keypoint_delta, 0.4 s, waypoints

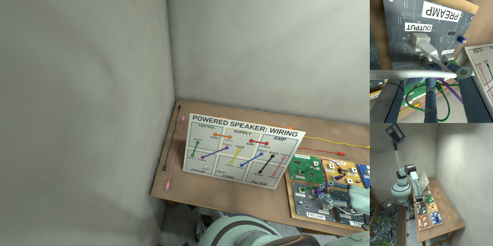R 558 698 100, -52 81 29, -70 -59 41, 3, tips 0 -2 142, 11 4 146, -13 6 146. Base. Camera 754, 0 84 54, 100 0 0

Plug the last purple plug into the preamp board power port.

R506485495518516490483486510t500483504i508507501m491507500 B500500500
